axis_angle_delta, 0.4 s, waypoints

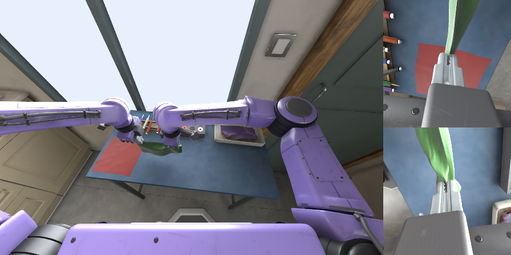R 411 69 162, 10 -2 -99, 99 -13 10, 2. L 434 237 161, 10 -1 -99, -99 13 -10, 2. Base. Head 0 52. Camera 125 0 652, 62 0 -79, 0 -100 0

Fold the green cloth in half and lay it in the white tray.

right position: 0.0 -0.1 0.0; rotation: -0.14 0.99 -0.04 0.1; gripper: 0.1
left position: 0.0 0.0 0.0; gripper: 0.1
head: -0.2 0.1
